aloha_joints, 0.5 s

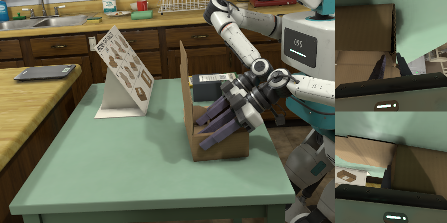R joints 112 1 -116 116 -125 89 -50, 484 -7 20, 79 -12 -60, 15 99 0, 3. L joints 88 68 -90 131 42 -57 74, 536 208 60, 78 -21 -59, 15 98 -16, 36. Torso joints 200. Base. Camera 803 1156 557, -16 -91 -38, -97 21 -8
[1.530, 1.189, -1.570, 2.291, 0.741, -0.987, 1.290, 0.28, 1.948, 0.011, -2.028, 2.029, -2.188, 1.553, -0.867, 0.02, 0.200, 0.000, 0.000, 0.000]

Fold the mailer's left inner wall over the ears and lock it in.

[1.497, 1.128, -1.649, 2.286, 0.539, -1.059, 1.301, 0.00, 1.932, 0.021, -2.052, 2.037, -2.218, 1.514, -0.872, 0.00, 0.199, 0.000, 0.000, 0.000]
